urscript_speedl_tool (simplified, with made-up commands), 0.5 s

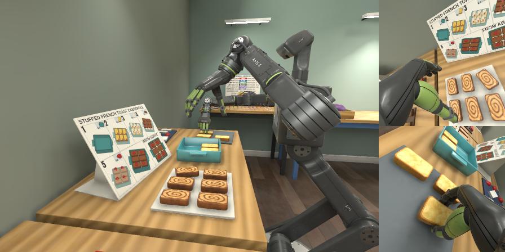R 117 360 1335, 1 100 0, -26 0 -97, 46, tips 15 15 125, 23 76 125, 6 76 125, -10 40 66, -22 39 59. L 56 108 649, -1 100 1, 99 1 13, 96, tips 15 12 123, 21 -106 124, 4 -106 125, -13 -107 122, -28 -104 102. Base. Camera 1247, 0 23 97, 100 0 0

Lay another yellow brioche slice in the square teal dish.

right: speedl(in_tool([0.000, 0.001, -0.008, 0.00, 0.00, 0.00]), a=5)
right: rq_move(147)
right: set_thumb([-0.001, 0.002, 0.000])
right: set_index([0.000, -0.002, 0.000])
right: set_middle([0.000, -0.002, 0.001])
right: set_ring([0.000, 0.002, -0.002])
right: set_little([-0.001, 0.000, -0.002])
left: speedl(in_tool([0.000, 0.000, 0.000, 0.00, 0.00, 0.00]), a=5)
left: rq_move(0)
left: set_thumb([0.000, 0.000, 0.000])
left: set_index([0.000, 0.000, 0.000])
left: set_middle([0.000, 0.000, 0.000])
left: set_ring([0.000, 0.000, 0.000])
left: set_little([0.000, 0.000, 0.000])
set_base([0.000, 0.000, 0.000])
